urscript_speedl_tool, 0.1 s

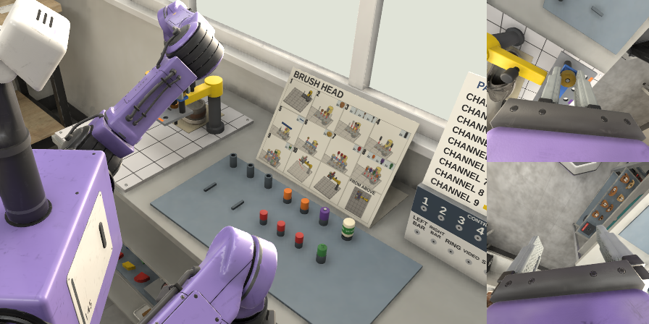R -4 668 403, 0 100 0, 3 0 100, 94. L -168 744 1284, 0 100 0, -43 0 -90, 26. Base. Camera 1001, 0 61 79, 100 0 0

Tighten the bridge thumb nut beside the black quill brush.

speedl(in_tool([0.000, 0.000, 0.000, 0.00, 0.00, 0.00]), a=5) # right
rq_move(0) # right
speedl(in_tool([0.000, 0.000, 0.005, 0.00, 0.01, 1.77]), a=5) # left
rq_move(254) # left
set_base([0.000, 0.000, 0.00])
